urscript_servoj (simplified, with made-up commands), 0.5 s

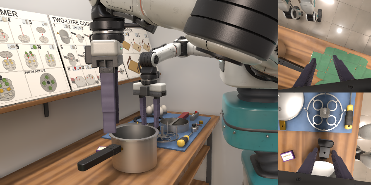R joints 99 39 -103 113 94 -80 1, 406 -143 124, 0 1 -100, -95 31 1, 46. L joints 113 70 -92 114 -74 105 -119, 380 330 269, 0 0 -100, -26 97 0, 55. Torso joints 373. Base. Camera 194 789 412, 26 -95 -16, -97 -26 -3
right: servoj([1.7208, 0.6836, -1.7954, 1.9728, 1.6330, -1.4022, 0.0176])
right: rq_move(163)
left: servoj([1.9772, 1.2201, -1.6041, 1.9927, -1.2982, 1.8251, -2.0742])
left: rq_move(145)
set_torso([0.373])
set_base([0.000, 0.000, 0.0000])

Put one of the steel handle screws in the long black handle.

right: servoj([1.7925, 0.9673, -1.7876, 2.1156, 1.6643, -1.4724, -0.1448])
right: rq_move(216)
left: servoj([1.9744, 1.2219, -1.6059, 1.9960, -1.3011, 1.8211, -2.0738])
set_torso([0.375])
set_base([0.000, 0.000, 0.0002])
